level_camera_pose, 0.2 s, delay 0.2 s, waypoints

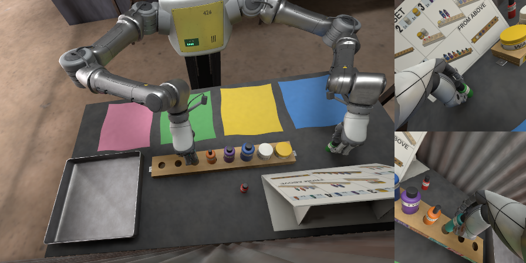R -99 635 274, 0 100 0, 6 0 -100, 23, tips 15 30 134, 26 69 135, 7 70 136, -11 46 60. L 434 714 311, 0 100 0, 14 0 99, 16, tips 16 -33 134, 25 -68 135, 6 -61 134, -11 -46 60. Base. Camera 759, -11 86 49, 99 12 0
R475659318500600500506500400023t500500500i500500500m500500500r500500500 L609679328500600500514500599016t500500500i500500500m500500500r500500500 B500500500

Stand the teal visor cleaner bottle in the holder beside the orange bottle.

R475664318500600499507499400009t502517495i499492498m499491497r500499501 L608678328500600500514500599001t494486496i499511497m500503498r500501501 B500501500
